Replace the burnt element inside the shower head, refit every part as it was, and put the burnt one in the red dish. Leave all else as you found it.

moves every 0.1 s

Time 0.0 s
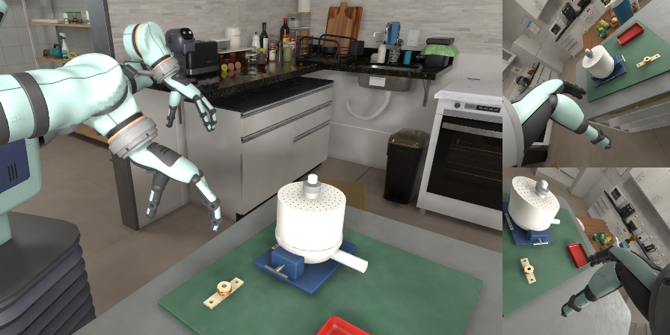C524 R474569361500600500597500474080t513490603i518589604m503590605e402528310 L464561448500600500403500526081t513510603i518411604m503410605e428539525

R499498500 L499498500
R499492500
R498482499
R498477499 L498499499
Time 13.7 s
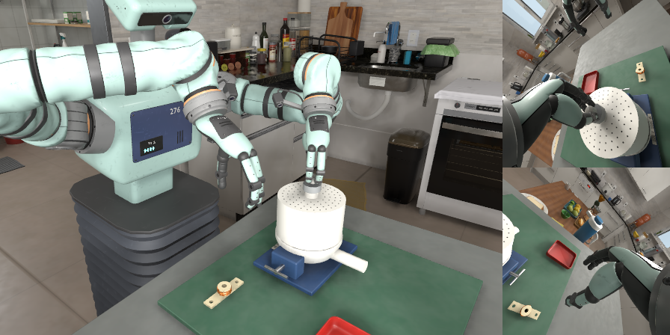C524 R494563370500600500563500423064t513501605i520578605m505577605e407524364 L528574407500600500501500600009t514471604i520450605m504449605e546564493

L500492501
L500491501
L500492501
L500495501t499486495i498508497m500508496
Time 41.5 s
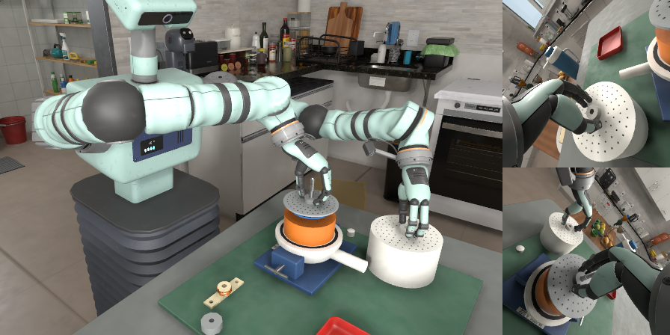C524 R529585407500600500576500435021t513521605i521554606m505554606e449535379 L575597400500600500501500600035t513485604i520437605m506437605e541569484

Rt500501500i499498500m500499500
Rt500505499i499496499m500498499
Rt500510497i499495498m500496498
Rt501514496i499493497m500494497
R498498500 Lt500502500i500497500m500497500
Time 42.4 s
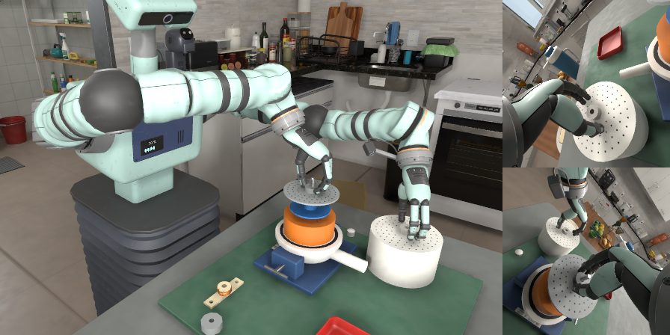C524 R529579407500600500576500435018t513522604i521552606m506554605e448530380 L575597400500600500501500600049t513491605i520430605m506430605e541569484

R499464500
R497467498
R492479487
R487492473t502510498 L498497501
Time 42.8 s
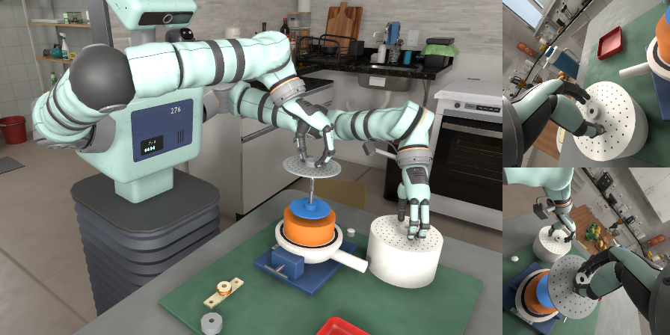C524 R527564405500600500576500435018t512522604i520552606m506554605e445523380 L575597400500600500501500600051t513493605i520429605m506429605e541569484

R482501462e477510477 L498488500
R479506457 L498478500
R478507456t501511497m499494498 L496471500
R478507456t501512497i499494498 L494465502
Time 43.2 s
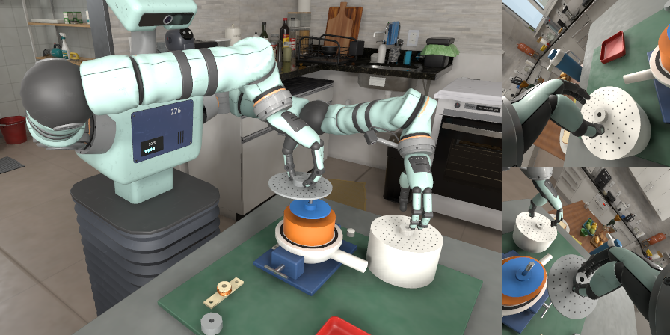C524 R519567386500600500576500435018t513522604i520552606m506553605e432527370 L575589400500600500501500600051t513493605i520429605m506429605e541565484

R478509457t501514497i499493498 L490463503
R479512459m500494498 L486464504
R482520462 L480467504
R484529467 L475471504
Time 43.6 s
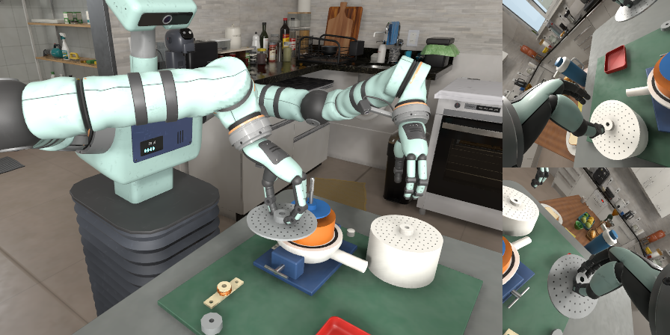C524 R510574367500600500576500435018t513522605i521552606m505553605e419533363 L569574401500600500501500600051t513493605i520429605m506429605e542559485

R488537476 L469478505
R493543486t502511497i498494498 L464486507
R497546494t502510497m500495498 L461493508
R498547499t502509497e504529496 L461497508
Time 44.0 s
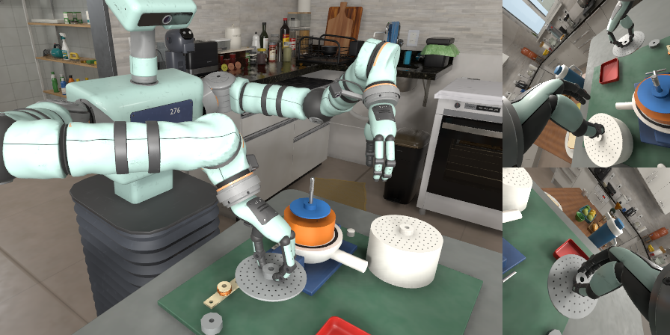C524 R507593359500600500576500435018t513522605i520552606m505553605e415543359 L554568403501600500500500600051t513493605i520429605m506429605e545560489

R499545501i499495498 L461498507
R499541502t501510498 L460500506
R499534501 L463501506
R500525501 L467500506
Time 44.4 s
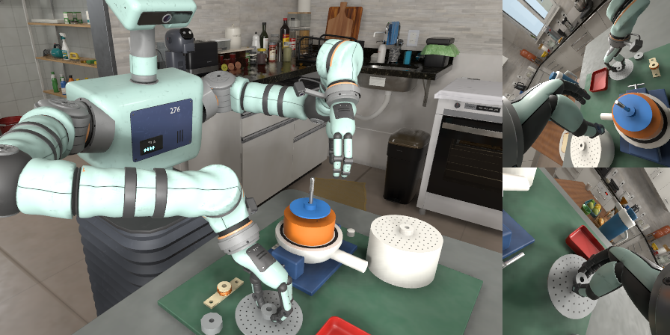C524 R506612359500600500576500435018t514521604i520552605m506553605e417553358 L537568406501600500500500600051t513493605i520429605m506429605e546560492

R500517501 L473499505
R499512502 L480499504
R499506502 L489499503
L496499501
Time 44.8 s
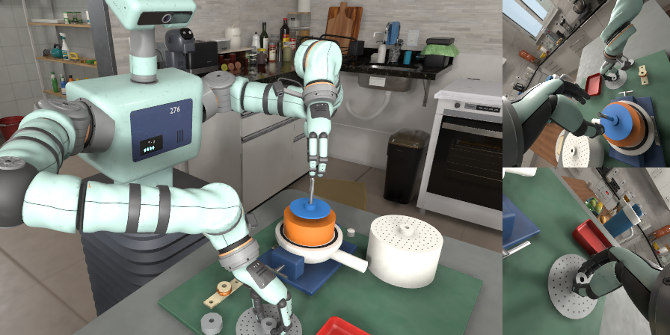C524 R506618360500600500576500435018t514522605i520552605m506553605e417557358 L528568407500600500501500600051t513493605i520429605m506429605e546560492

Rt500511497
Rt501513497i499494498m499494498 L500499501
Rt500510498i499495499m500496499 L500500501t500496500i500502500m500503500
Rt500503500i500498500m500499500 L500508501t500494500i500505500m500505500
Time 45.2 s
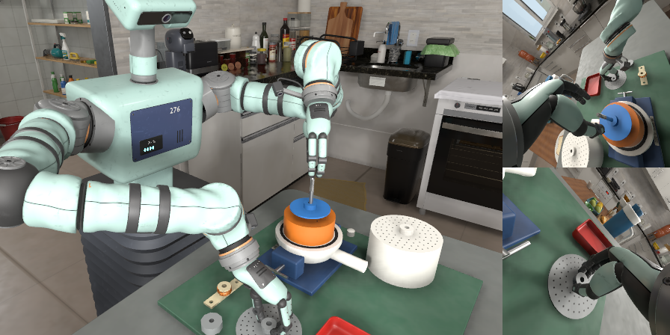C524 R506618360500600500576500435018t513522605i520552605m505553605e417557358 L528568407500600500501500600050t513492605i520429605m506429605e546560492

Rt500499500i500501500m500501500 L500518501m500505500
Rt500499500i500502500m500501500 L500525501t500495500i500505500m500505500
R499498500t501498500i500502500m500502500 L500529502t500496500i500505500m500505500
R499497500t501497500i500503500m500503500 L500527502t500496500i500505500m500505500
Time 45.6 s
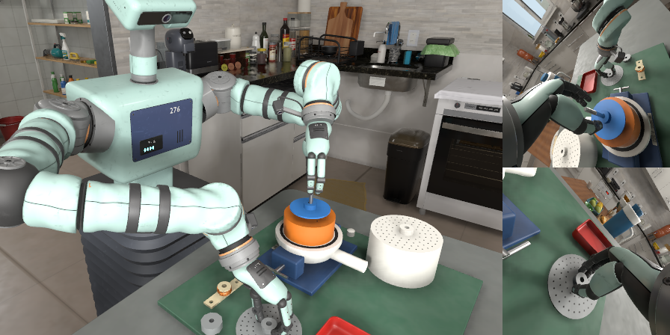C524 R506618360500600500576500435022t513520605i520554606m505555605e417557358 L528579407500600500501500600037t513486605i520435605m506436605e546568494

R500497501t500494500i500508500m500507500 L499522501t500496500i500505500m500505500
Ri500509500m500508500 L499516501t500496500i500505500m500505500
R499497501t499498500i500506500 L499510501t500496500i500505500m500505500
L499505501t500496500i500505500m500505500
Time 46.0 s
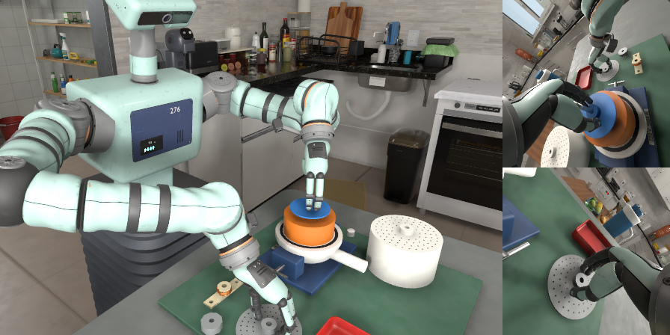C524 R507617360500600500576500435035t513515605i520562606m505563605e417556358 L528588407500600500501500600027t513481605i520442605m506442605e545573496

Lt500496500i500505500m500505500
Lt500495500i500506500m500505500
Lt500495500i500501500m500501500
Lt500497499i500502499m500502499
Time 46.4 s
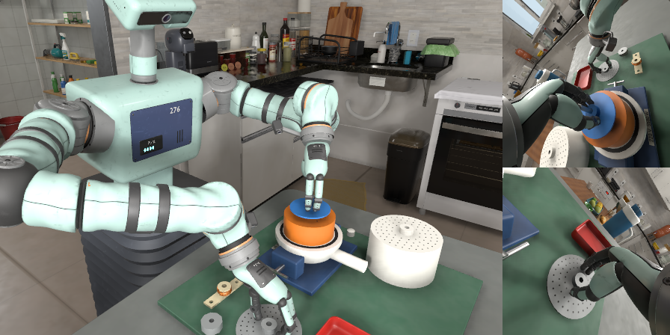C524 R507617359500600500576500435035t513515605i520563606m505564605e417556358 L528588407500600500501500600021t513479605i520445606m506445606e545573496

Lt500493498i500504498m500504498
Lt501489497i499507498m499506498
Lt501488496m499507497
Lt501488497
Li499507498m500506498
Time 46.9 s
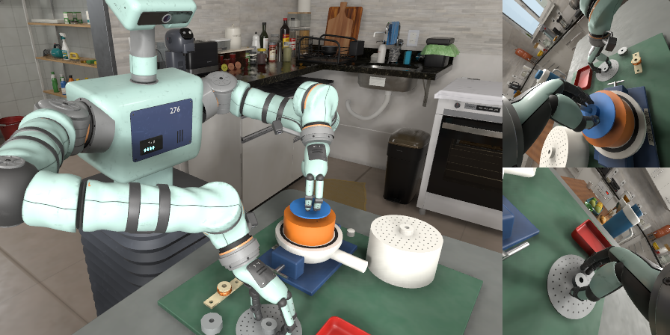C524 R507617360500600500576500435035t513515605i520563606m505564605e417556358 L528588407500600500501500600018t513477604i520446605m505447605e545573496

hold
hold
hold
R500498502
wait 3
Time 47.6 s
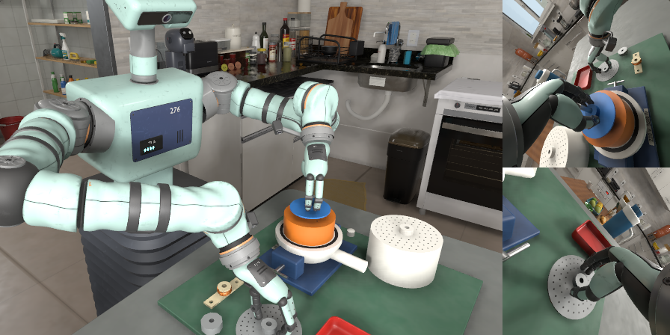C524 R507617360500600500576500435035t513515605i520563606m505564605e417556358 L528588407500600500501500600018t513477604i520446605m505447605e545573496

R500489501t500496500i500504500m500504500 L499487502
R500478501t500492500i500509500m500508500 L499473502
R499470502 L499464502
R498466502 L499460502
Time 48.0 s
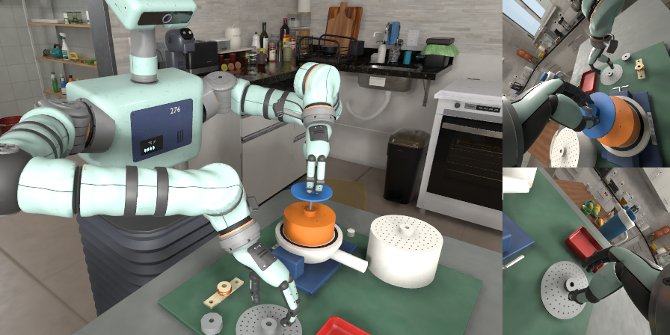C524 R507608360500600500576500435050t513508605i520571606m505571605e417552358 L529576407500600500501500600018t513477604i520446605m505447605e546566494

R499463501 L499460501
R500461501 L499464503
R500459501 L499477516500498500500e503488507
R500459502 L500492531500496500500e508499522
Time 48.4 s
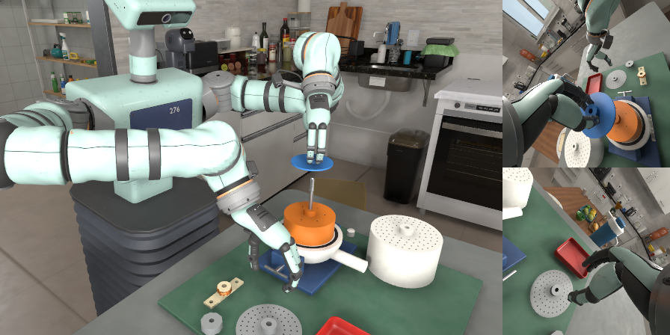C524 R507591360500600500576500435051t513507605i520572606m505571605e415543359 L528564411500600500499500600018t513477604i520446605m505447605e547557495

R502461507 L500503542500496500500
R504462511 L500508548500495500500
R506465516 L499512550501494500500
R508470521 L499515549501494500500
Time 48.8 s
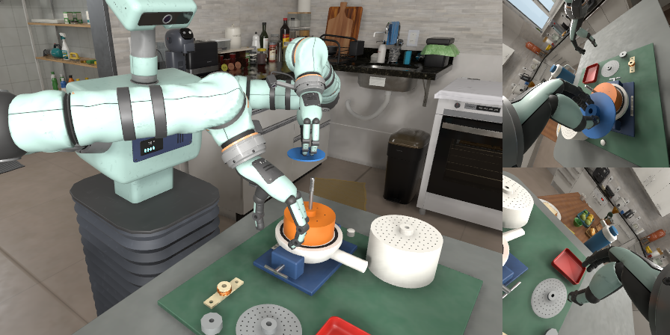C524 R509575365500600500576500435051t513507605i520572606m505571605e417535362 L528569432501600499490501600018t513477604i520446605m505447605e551558513

R511476526 L499522545501494501500
R512481529 L499530539501494501500e497518542
R514487532 L499538529e495527533
R515492534 L499545518
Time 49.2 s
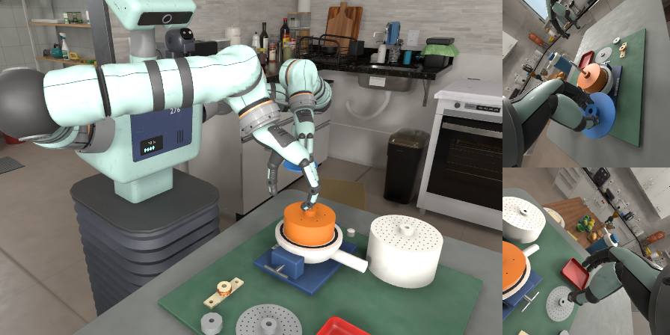C524 R514568376500600500576500435051t513507605i520572606m505571605e426529366 L528581446500600500484500599018t513477604i520446605m505447605e550565533

R515497535 L499548509
R515499535 L499548503
R514499535 L498546501e489537507
R513499534 L498542501e487536506
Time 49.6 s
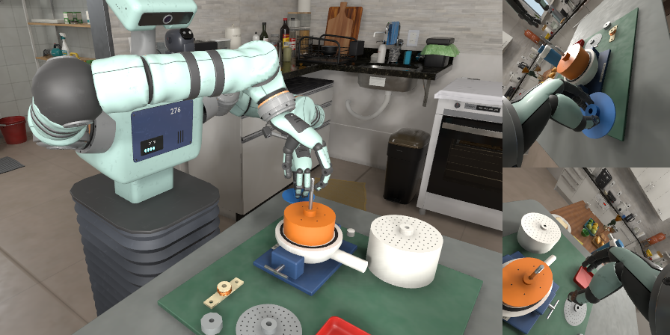C524 R523568394500600500576500435051t513507605i520572606m505571605e437526373 L529606448500600500484500599018t513477604i520446605m505447605e546581539

R513499532e522501515 L498534500
R511499529e520503514 L498525500
R509500523 L499518500
R507499517 L499512500
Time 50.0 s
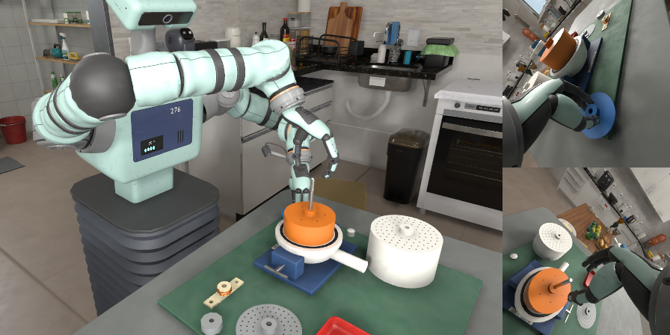C524 R528568406500600500576500435051t513507605i520572606m505571605e446526380 L529617449500600500484500599018t513477604i520446605m505447605e542590541

R503498508 L498505500
R499499502
hold
hold
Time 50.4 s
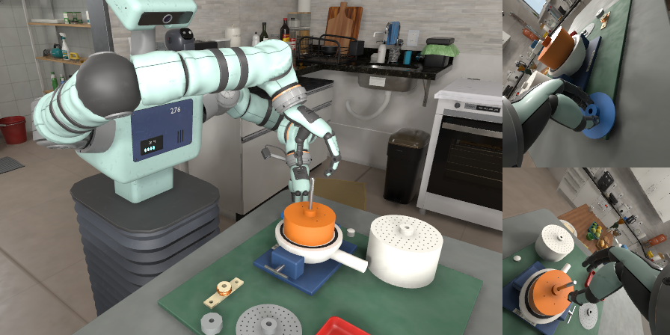C524 R529568407500600500576500435051t513507605i520572606m505571605e448526381 L528618448500600500484500599018t513477604i520446605m505447605e542591541

R498498500 L499499500
hold
hold
R497498499
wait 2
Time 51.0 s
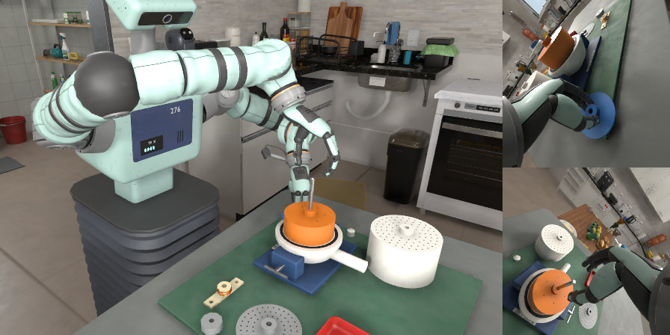C524 R528568407500600500576500435051t513507605i520572606m505571605e447526381 L528618448500600500484500599018t513477604i520446605m505447605e542591541

R499499500
hold
R499505500t500504500i500496500m500495500 Lt501494499i499504499m500503499
R498516500 Lt500501500i500501500m500501500
R498526500t500504500i500495500m500495500 Li500499500m500499500
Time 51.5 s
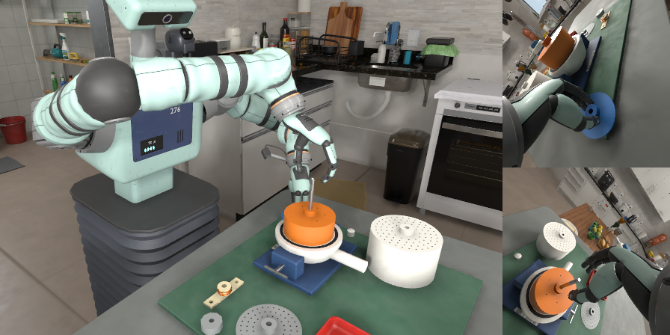C524 R528574407500600500576500435045t513510605i520568606m505567606e448528380 L528618448500600500484500599020t513479605i520446605m505447605e542591541

R499532500t500504500i500495500m500495500 Lt500501500i500498500m500498500
R499533500500499500500t500504500i500495500m500495500 L499498500t500502500i500497500m500497500
R499529500t500504500i500494500m500494500 L499497500t500503500i500497500m500497500
R498523500t500504500i500494500m500494500 Lt500506500i500493500m500492500
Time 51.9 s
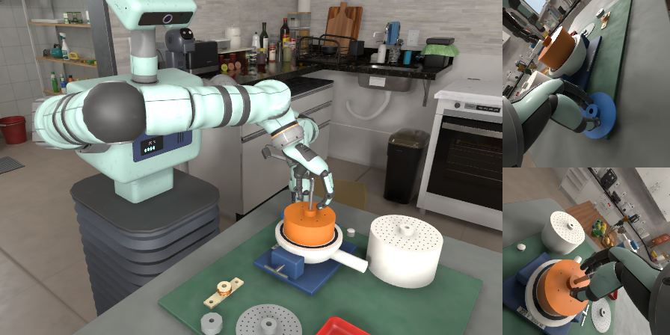C524 R529586407500600500577500436035t513514605i520563606m505562606e449535379 L529618448500600500484500599025t513481605i520443605m505444605e542591541

R498516500t500505500i500494500m500494500 L498497500t500504500
R498509500t500505500i500494500m500494500
R498503500t500506500i500494500m500494500
Rt500506500i500494500m500494500
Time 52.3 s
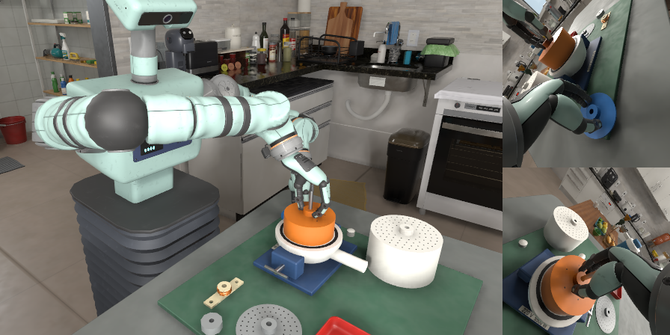C524 R528592407500600500577500436021t513520605i520554606m505554606e450538378 L528617448500600500484500599035t513484605i520437605m505437605e542591541

Rt500506500i500494500m500499500
Rt500503499i499498499m500498499
Rt500508498i499496499m500495498
Rt501512496i499494498m500493497
Rt501513496i499493498m500493497
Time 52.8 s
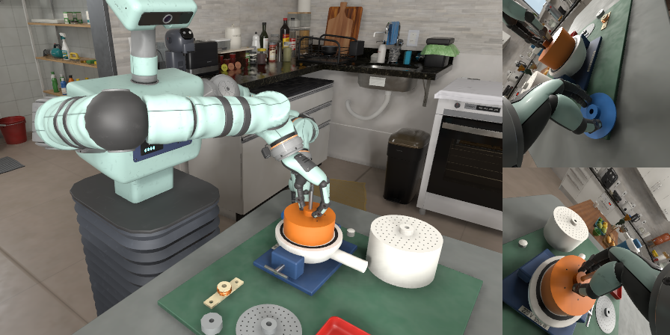C524 R529592407500600500576500436019t513522605i520553606m506554606e450538378 L528617448500600500484500599035t513484605i520437605m505437605e542591541

hold
Rt500510497i499495498
Rt500508498i499496498m499495498
hold
Rt500509498i499496499
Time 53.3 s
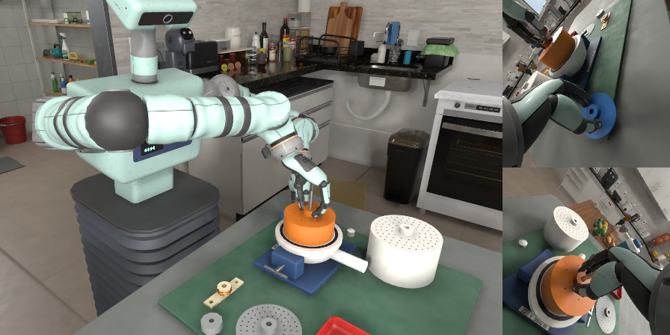C524 R529592407500600500577500436019t513522604i520553605m505553605e450538378 L529617448500600500484500599035t513484605i520437605m505437605e542591541

L499499499
hold
hold
hold
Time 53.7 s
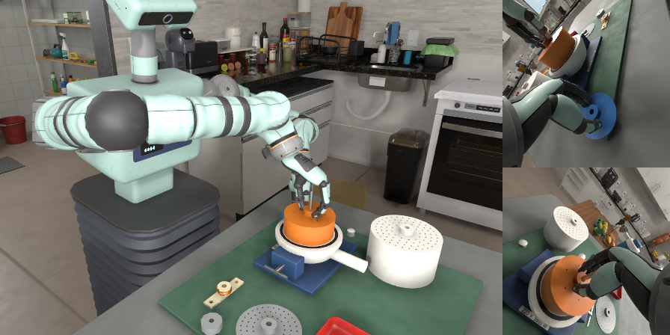C524 R529592407500600500577500436019t513522604i520553605m505553605e450538378 L529617448500600500484500599035t513484605i520437605m505437605e542591541

R498484500e499497500 Lm500501500
R498469500
R498460500
R499455500 L498496500
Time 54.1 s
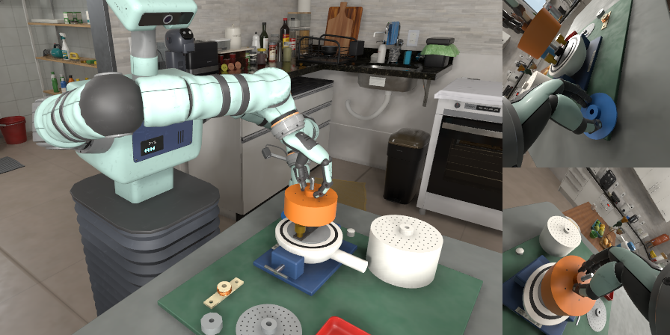C524 R529578407500600500577500436019t513522604i520553605m505553605e448532379 L529617448500600500484500599035t513485605i520437605m505438605e542591541

R498454500t500511498i499495499m500494498 L498488500t500499500
R498454500t500512497i499494498m500493497 L499480500
R498455500 L499473499
R498460498t501512497 L499468498
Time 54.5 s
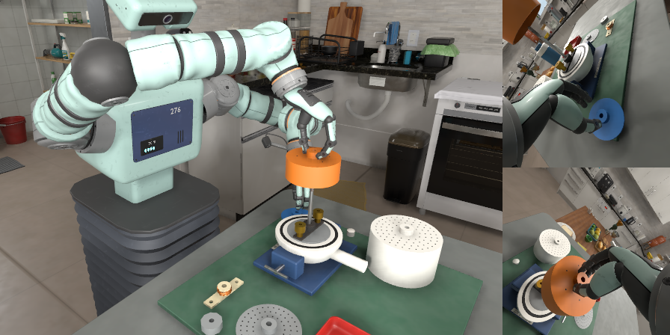C524 R528559407500600500577500436018t512522604i520552605m505553605e446521383 L529608448500600500484500599034t513484605i520437605m505438605e545586539

R492475486e491494496 L499465496
R486490473 L500464493
R481500462 L501464488500499500500
R478506457 L502467484500498500500
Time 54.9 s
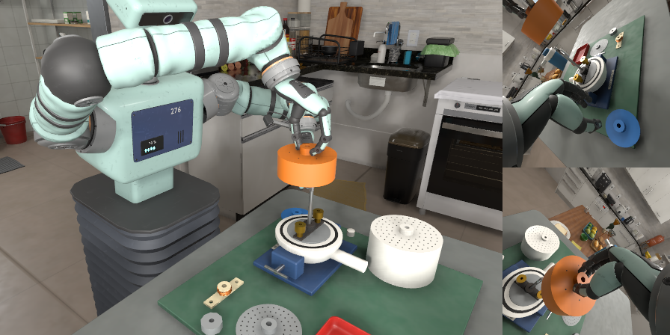C524 R522556394500600500577500436018t512522604i520552605m505553605e439520377 L530593444500600500483500599034t513484605i520437605m505438605e549574533

R478508456 L502476485499494501500
R478508456 L502485488498490503500e502495486
R478509457 L502490489497488503500
R479511458 L502492488497487503500
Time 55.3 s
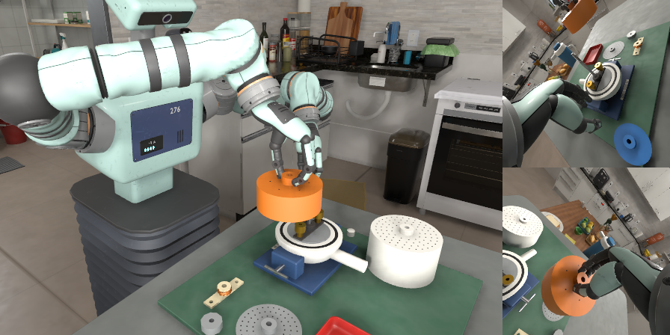C524 R514559376500600500577500436018t512522604i520552605m505553605e425525368 L531587439496600498470501595034t513484605i520437605m505438605e550570527

R481519461 L503494487498487503500
R483527466 L503495486498488503500
R487536475t501511497i499496499m500494498e486524488 L503495485498488503500
R492543485t501509498i499497499m500495498e492526489 L503496484498488503500
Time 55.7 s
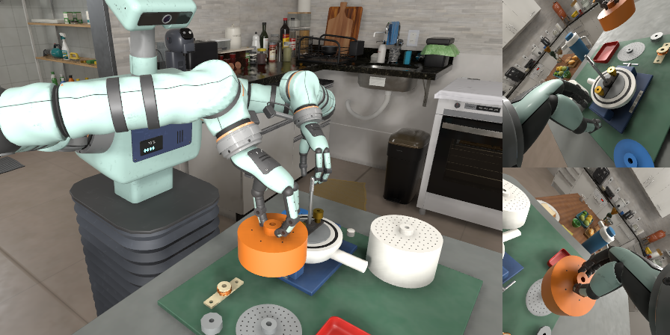C524 R507575361500600500577500436018t512522604i520552605m505553605e416533362 L532585431491599493450501587034t513484605i520437605m505438605e551567520

R496546493e496527492 L503497483498488503500
R498546499 L504498483498488503500
R499544501 L504499483498488502500
R499541502 L503499483497488502500
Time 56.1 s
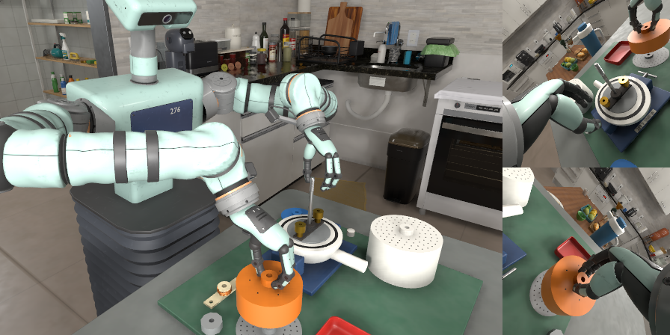C524 R506596359500600500577500436018t513522604i520553605m505553605e415544359 L534585422489599489435501576034t513484605i520437605m505438605e551566512

R499533501 L503499484497489503500
R500524501 L503499486498491503500
R499517501 L502498489499492502500
R499512501 L502498492499494501500
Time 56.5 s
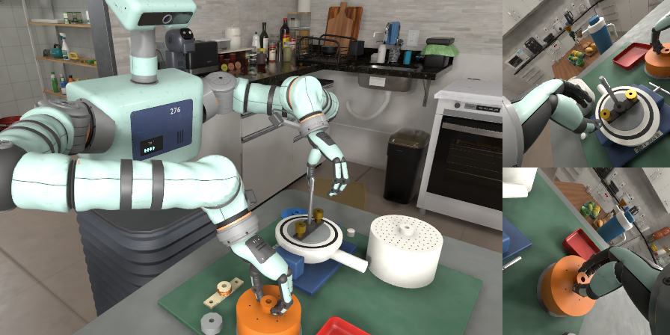C524 R506607359500600500577500436018t513522604i520553605m505553605e415550358 L536585416486598485425500566034t513484605i520437605m505438605e550565506

R499505502 L500499497499497500500
hold
hold
L500498501
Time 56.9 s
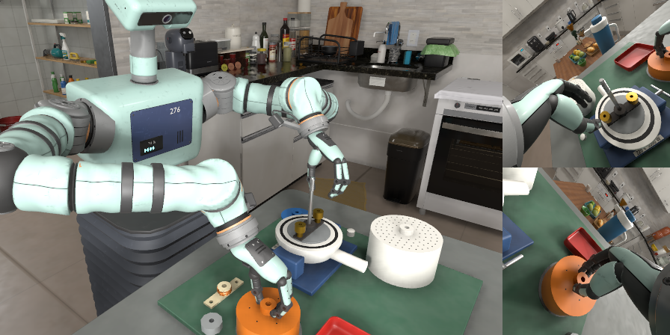C524 R506608360500600500576500436018t513522604i520553605m505553605e416551358 L536585415487598484424500565034t513484605i520437605m505438605e549565505

Rt501507499m500496499 L500500500
R500499500500501500500t500502500i500499500m500499500 L498507497
Rt500499500i500501500m500501500 L497515495
Rt500499500i500502500m500502500 L497518495
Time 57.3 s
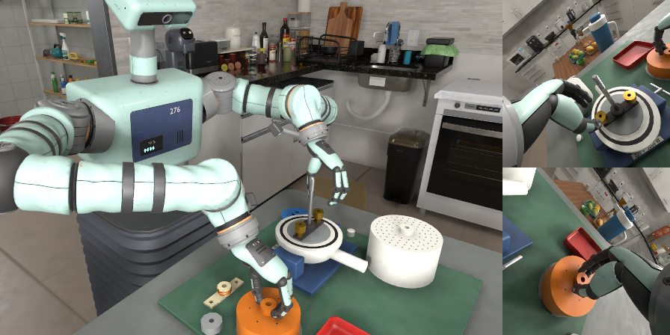C524 R506607359500600500576500435021t513520605i520553605m505554605e416551358 L535590414487598484424500565034t513484605i520437605m505438605e549567504

R499498501t500499500i500502500m500502500 L498517497
R499497501500499499500t500498500i500503500m500503500 L499515499
R499496501t500495500i500507500m500507500 L499512499
Rt500494500i500508500m500507500 L499506492
